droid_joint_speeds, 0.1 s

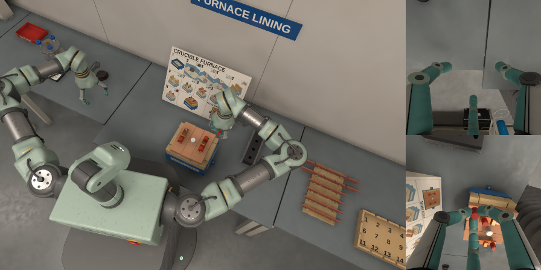R joints 94 55 -86 118 -124 117 58, 432 -267 992, 1 0 -100, -82 57 -1, 11, tips 0 -11 146, 14 8 146, -12 7 146. L joints 102 53 -108 91 -113 97 -67, 525 356 941, 0 0 -100, 29 -96 0, 90, tips 0 54 147, 46 -27 147, -46 -27 147. Torso joints 358. Base. Camera -88 -235 1953, 45 4 -89, 19 -98 6

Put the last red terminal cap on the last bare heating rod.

[-0.02, -0.61, 0.05, 0.02, 0.02, -0.03, 0.05, 0.94, 0.000, 0.000, 0.000, 0.000, 0.000, 0.000, 0.000, 0.000, 0.000, 0.00, 0.00, 0.00, 0.00, 0.00, 0.00, 0.00, 0.36, 0.000, 0.000, 0.000, 0.000, 0.000, 0.000, 0.000, 0.000, 0.000, 0.000, 0.000, 0.000, 0.00]
